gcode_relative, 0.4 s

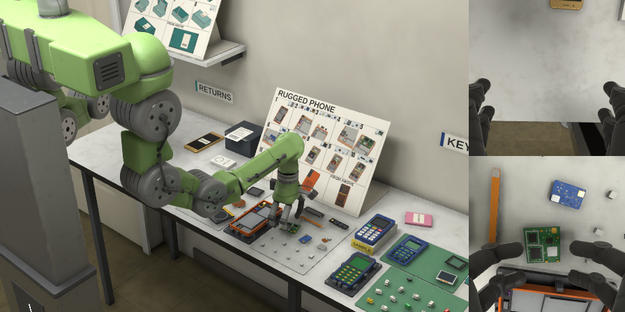R 514 -240 25, -1 0 -100, -98 -21 1, 47, tips 18 -31 130, 18 31 130, -18 31 130, -18 -31 131. L 532 356 164, 0 0 -100, 0 -100 0, 126, tips 18 74 147, 18 -74 147, -18 -74 147, -18 74 147. Base. Camera -617 -1088 1077, 63 59 -50, 66 -75 -3

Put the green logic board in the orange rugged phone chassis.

T1 G91 G1 X5.4 Y-6.1 Z-3.9 A0.2 B-0.2 C0.3 S47.1
